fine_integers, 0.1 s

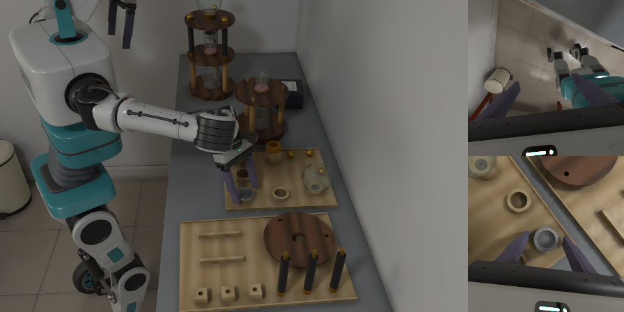R 411 -362 31, 9 -33 -94, -96 -27 0, 81. L 285 250 345, -26 0 -97, 0 -100 0, 128. Base. Camera -167 -1182 984, 43 65 -63, 84 -54 0
41137,-36172,3118,23116,-17589,4033,8147,28458,24950,34476,31122,51,-4134,12800,0,0,0

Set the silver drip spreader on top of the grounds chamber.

41131,-36179,3141,23120,-17589,4034,5047,28458,24948,34476,31125,50,-4134,12800,-1,6,3
